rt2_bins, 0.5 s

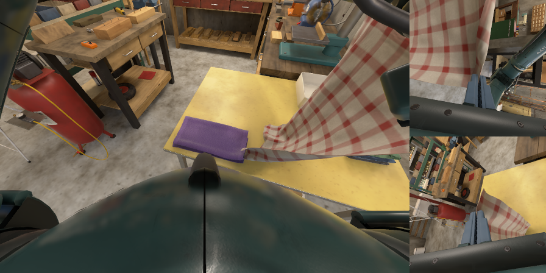R 474 -367 1279, 70 48 -53, 14 -82 -55, 2. L 206 -305 1222, 7 -85 -52, -32 -51 80, 3. Base. Head 0 54. Camera 102 -1 1325, 58 0 -81, 0 -100 0

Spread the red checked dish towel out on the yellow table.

0 127 126 127 126 128 128 255 127 124 127 130 129 127 245 128 128 128 128 128
